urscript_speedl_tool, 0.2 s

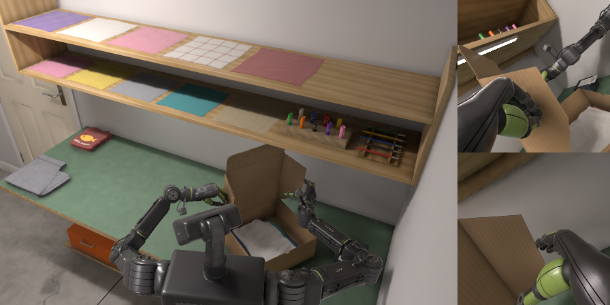R 299 1117 1307, -45 34 83, 83 -20 53, 96, tips 15 -12 123, 21 100 126, 4 106 126, -12 107 121, -28 104 102. L -16 1099 1179, 64 76 12, -74 65 -16, 0, tips 14 -42 123, 21 -51 125, 4 -50 124, -13 -51 122, -28 -53 110. Base. Camera 1384, 0 58 82, 100 0 0

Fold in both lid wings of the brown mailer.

speedl(in_tool([0.005, -0.022, -0.001, 0.15, 0.08, 0.01]), a=5) # right
rq_move(0) # right
set_thumb([0.000, 0.000, 0.000]) # right
set_index([0.000, 0.000, 0.000]) # right
set_middle([0.000, 0.000, 0.000]) # right
set_ring([0.000, 0.000, 0.000]) # right
set_little([0.000, 0.000, 0.000]) # right
speedl(in_tool([0.003, -0.006, 0.005, 0.00, -0.07, -0.09]), a=5) # left
rq_move(255) # left
set_thumb([0.000, 0.000, 0.000]) # left
set_index([0.000, 0.000, 0.000]) # left
set_middle([0.000, 0.000, 0.000]) # left
set_ring([0.000, 0.000, 0.000]) # left
set_little([0.000, 0.000, 0.000]) # left
set_base([0.000, 0.000, 0.00])
